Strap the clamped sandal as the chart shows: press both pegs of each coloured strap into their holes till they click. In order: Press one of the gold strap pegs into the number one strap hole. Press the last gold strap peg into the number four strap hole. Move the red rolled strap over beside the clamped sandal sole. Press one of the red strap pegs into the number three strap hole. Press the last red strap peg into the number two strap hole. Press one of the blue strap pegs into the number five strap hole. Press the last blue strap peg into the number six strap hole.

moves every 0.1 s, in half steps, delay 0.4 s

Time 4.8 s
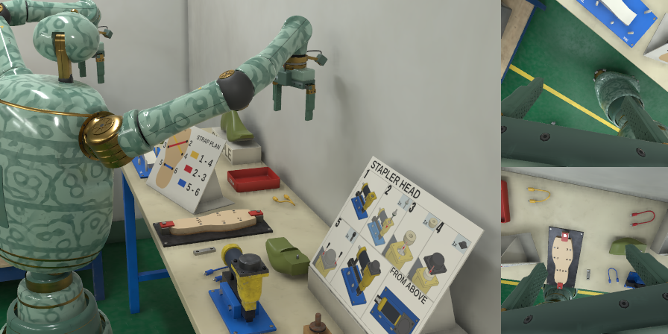C521 R531635703500600500567500425110e493604646 L370639820500600500566500425110e309583782

R498518516491442506500
R498518516491442504500
R498518516490442502500
R500520515489442500500
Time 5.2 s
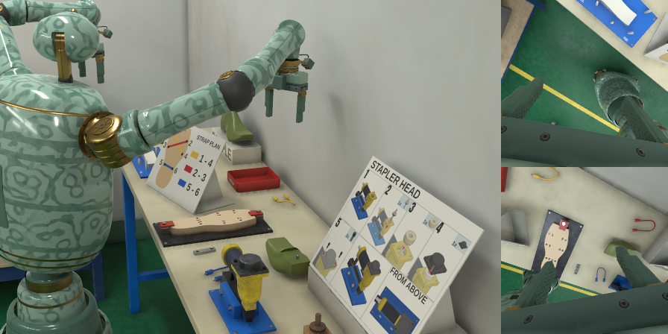C521 R525638704497600495586500449085e493604644 L370639820500600500566500425110e309583782

R500522517489442500500
R499524520489444500500
R499526520490444497500
R498526522492442497500
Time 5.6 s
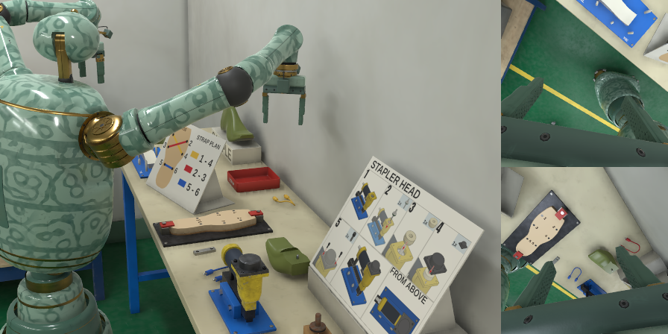C521 R525643708499599486600500491085e492603651 L370639820500600500566500425110e309583782

R498526522491442495500
R499528524491444495500
R499530524491444493500
R500532526493442492500
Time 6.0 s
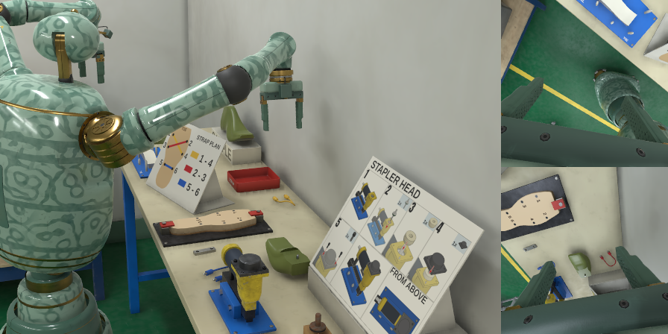C521 R525649712507598480594500533085e492603656 L370639820500600500566500425110e309583782

R500532526494442491500
R499534529496444491500
R499536530496444491500
R499536530496444491500
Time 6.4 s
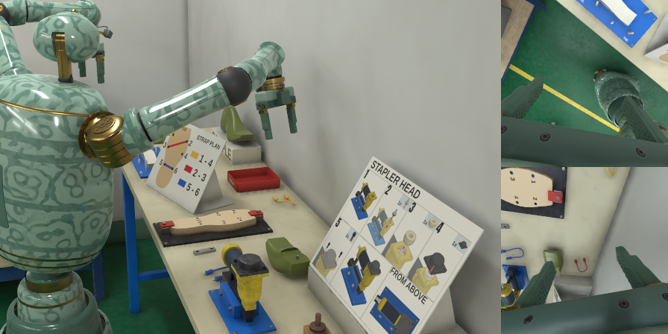C521 R525655717521595479571500570085e492605659 L370639820500600500566500425110e309583782

R497538531498442490500
R499538530500442489500
R499536529500444489500
R500534528500444489500
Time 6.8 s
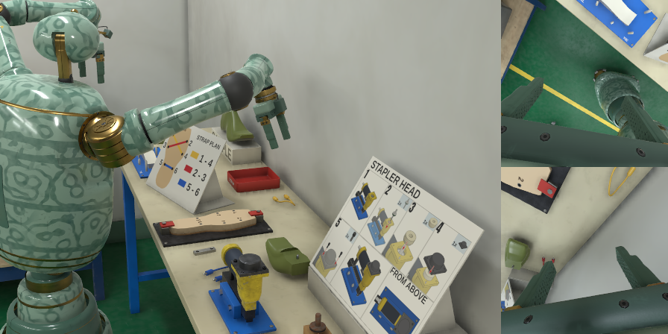C521 R525663724534593487535500594085e493608659 L370639820500600500566500425110e309583782

R499534529503442490500
R500532528504442490500
R500532526505442491500
R499530524505442491500
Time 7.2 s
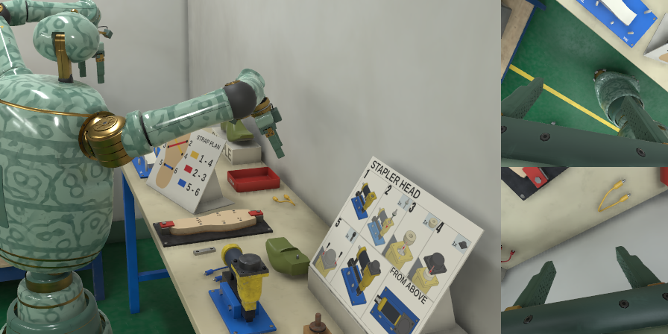C521 R525671731544590503492500600085e495613657 L370639820500600500566499425110e309583782

R498528522507444491500
R500526522508444493500
R500526522508442493500
R499526520510442494500
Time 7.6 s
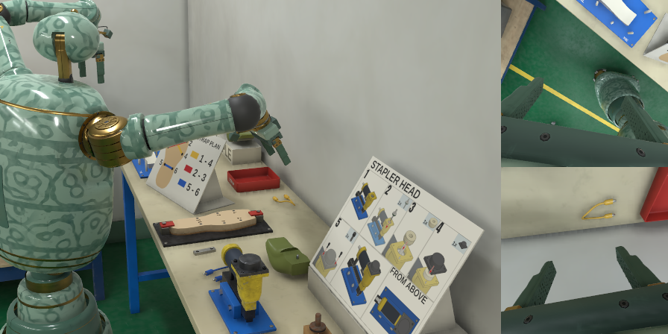C521 R525679737544586525450500587085e498619652 L370639820500600500566499425110e309583782

R499524518511442496500
R500522517509444496500
R500520517509442496500
R500520515512442497500
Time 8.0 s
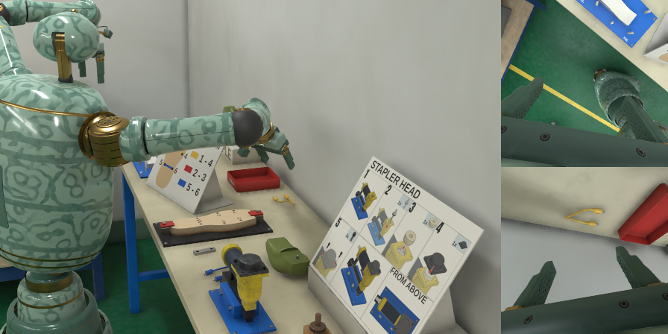C521 R525685742533582546418500558085e499626645 L370639820500600500566499425110e309583782

R501520513513442499500
R501524514511442500500
R500530515509444501500
R497544514509454501500
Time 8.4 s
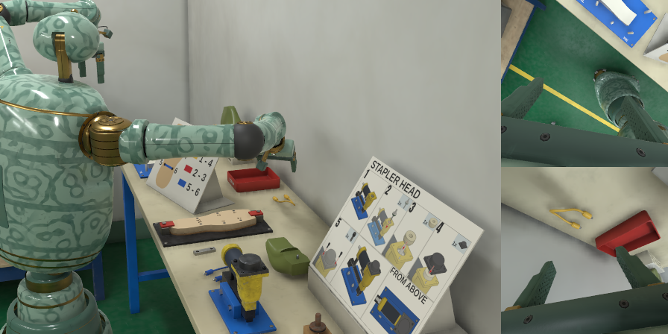C521 R525690746511578562402500518085e500634642 L370639820500600500566499425110e309583782

R496552512508468499500
R499548507504484499500
R499534503
R500518500
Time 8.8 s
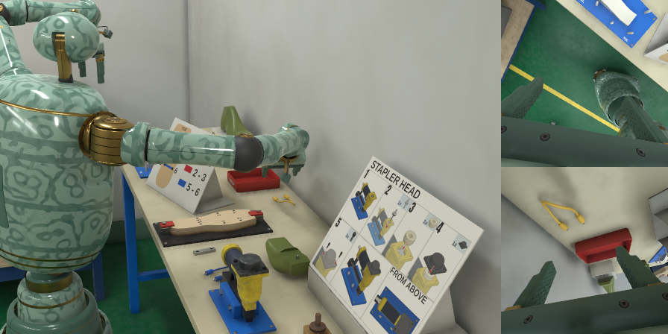C521 R525696749484572567403499477085e499643648 L370639820500600500566500425110e309583782

R500506500500500500500
hold
hold
R499498498
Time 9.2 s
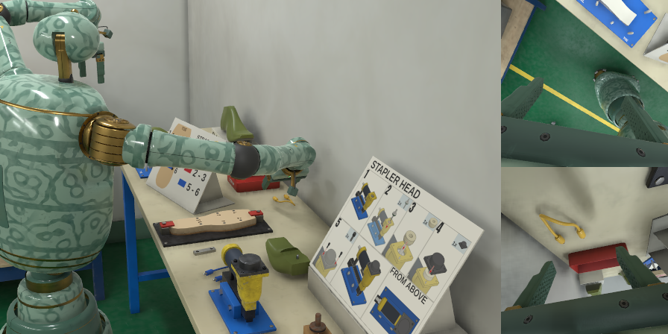C521 R524706751476571567406500467085e497651655 L370639820500600500566500425110e309583782

hold
R499502503500500500460
R497510508500498500460
R494518513499498498460
R493524520499498498474
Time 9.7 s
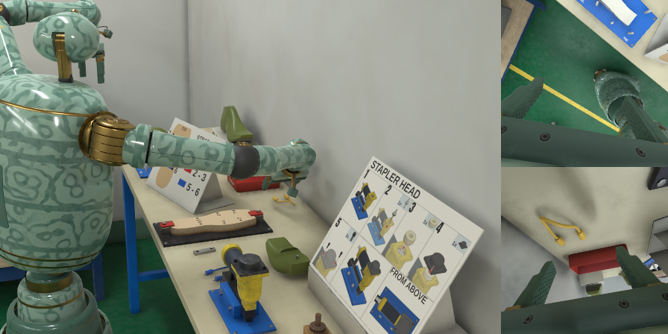C521 R524706751476571567406500467085e497651655 L370639820500600500566500425110e309583782

R493530520
R493532516
R497530508
R499526503
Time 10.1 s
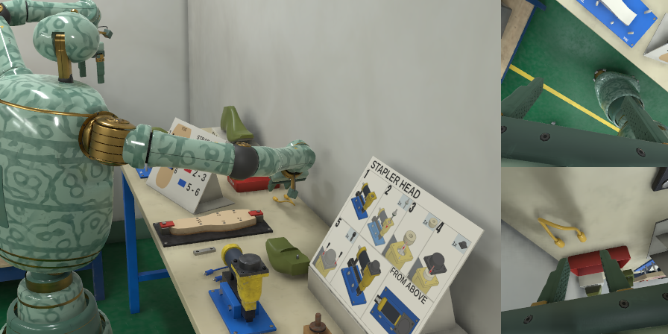C521 R524708752476571566406500466043e497652657 L370639820500600500566500425110e309583782

R500518500
R500512500
hold
R499500498
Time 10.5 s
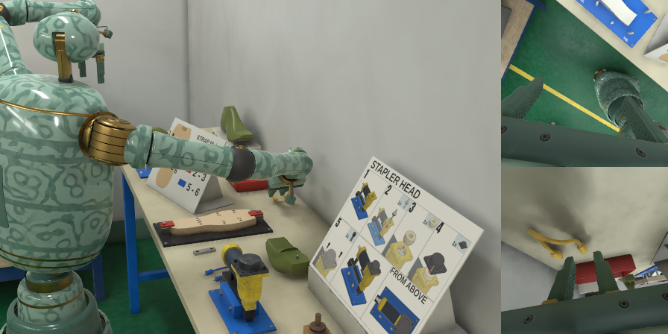C521 R523715756476571566406500465026e494656663 L370639820500600500566500425110e309583782

R499498498500500500474
hold
hold
hold
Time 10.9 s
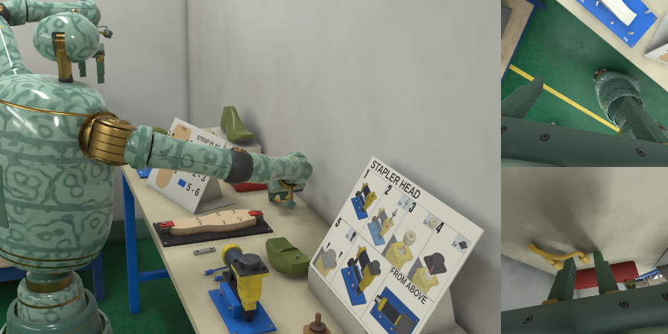C521 R523718756476571566406500465026e493658664 L370639820500600500566500425110e309583782

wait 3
R500472500
R499442498
R498418494500502500500
R493404494496508500500
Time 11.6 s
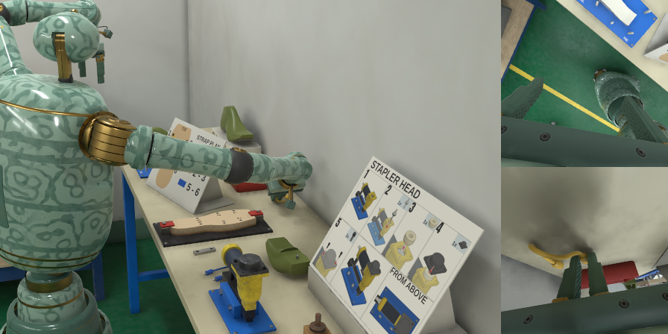C521 R523718756476571566406500465011e493658664 L370639820500600500566500425110e309583782

R489412489484520498500
R485432484474534495500
R482462481470544495500e507418486
R481486480467548498500e500430504
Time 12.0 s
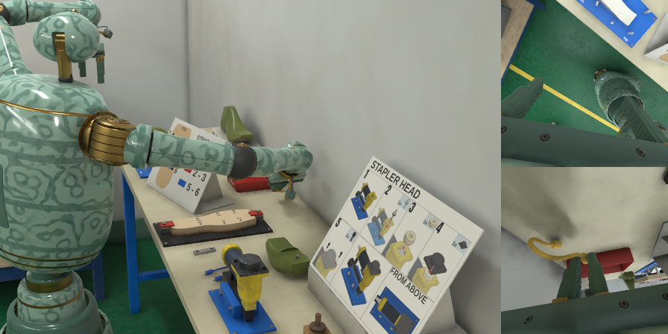C521 R523708756477571566406500466011e496652660 L370639820500600500566499425110e309583782

R480496478466548501500
R480498476465548503500
R479498474466548507500
R475496471467550509500
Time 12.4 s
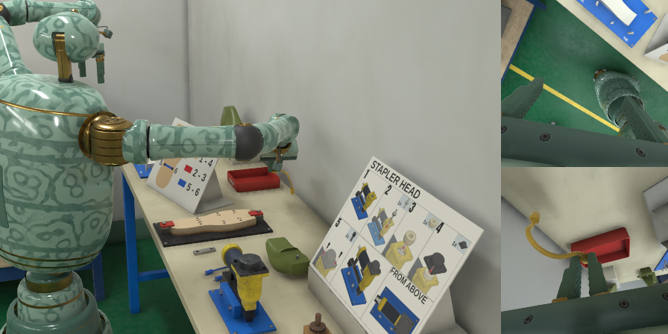C521 R520693753493582557401500488011e499636653 L370639820500600500566500425110e309583782

R472496468466550512500
R471496466467548515500
R469496465469548519500
R465496462472548522500
